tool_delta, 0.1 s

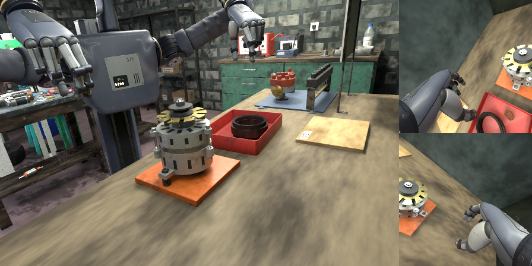R -232 72 436, 0 100 0, 80 0 -60, 50, tips 15 14 124, 24 79 125, 7 79 125, -10 40 66, -22 39 60. L 113 71 708, 0 100 0, -40 0 92, 46, tips 15 -5 124, 15 -88 125, 6 -43 74, -10 -40 66, -22 -39 60. Camera 345, -3 37 93, 100 9 0

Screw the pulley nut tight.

done
